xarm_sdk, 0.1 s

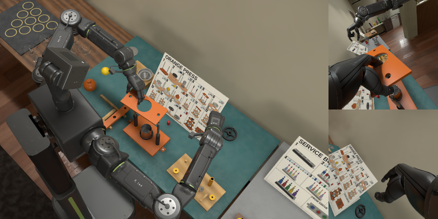R 533 -312 385, 35 23 -91, 74 52 42, 19, tips 12 18 104, 13 61 105, 5 36 62, -8 33 56, -18 33 50. L 363 17 316, -28 -17 -94, -21 97 -11, 50, tips 12 -8 104, 20 -76 106, 5 -66 105, -8 -36 47, -18 -35 43. Base. Camera -111 -695 1622, 36 38 -85, 78 -63 5
right.set_servo_cartesian([533.4, -311.6, 385.3, 155.0, 0.6, 124.8])
right.set_gripper_position(198)
right.move_thumb(12.4, 17.5, 104.1)
right.move_index(12.7, 61.5, 105.4)
right.move_middle(5.0, 36.3, 62.2)
right.move_ring(-8.4, 33.4, 55.6)
right.move_little(-18.0, 32.9, 50.0)
left.set_servo_cartesian([363.1, 16.9, 316.3, -173.4, -18.1, -170.1])
left.set_gripper_position(525)
left.move_thumb(12.5, -8.2, 104.4)
left.move_index(19.8, -75.5, 105.6)
left.move_middle(5.3, -65.7, 104.7)
left.move_ring(-8.3, -36.3, 47.2)
left.move_little(-18.2, -34.7, 42.9)
base.move(0.0, 0.0, 0.0)

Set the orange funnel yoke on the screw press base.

right.set_servo_cartesian([542.0, -320.2, 378.7, 155.1, 0.0, 124.8])
right.move_thumb(12.5, 17.4, 104.2)
right.move_index(12.7, 61.2, 105.3)
right.move_middle(4.9, 36.6, 61.8)
right.move_ring(-8.5, 33.4, 55.0)
right.move_little(-17.8, 32.9, 50.1)
left.set_servo_cartesian([370.7, 8.8, 314.0, -173.3, -18.2, -170.1])
left.set_gripper_position(363)
left.move_thumb(13.8, -31.1, 102.3)
left.move_index(18.8, -60.4, 105.4)
left.move_middle(5.3, -54.2, 101.7)
left.move_ring(-8.4, -35.6, 46.9)
left.move_little(-17.7, -33.9, 43.6)
base.move(8.8, 31.9, -4.0)
